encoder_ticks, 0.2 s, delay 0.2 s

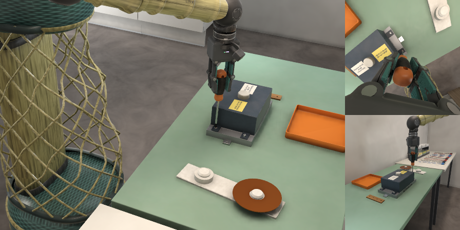R joints 97 41 67 103 -89 -71 -68, 736 -152 1010, 0 0 -100, -77 -63 0, 30. Torso joints 809. Camera 1088 -1362 1701, -32 78 -54, 92 40 3
3154,2509,2813,3222,1041,1240,1273,30,809

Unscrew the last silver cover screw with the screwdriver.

3149,2510,2818,3220,1037,1239,1803,21,812
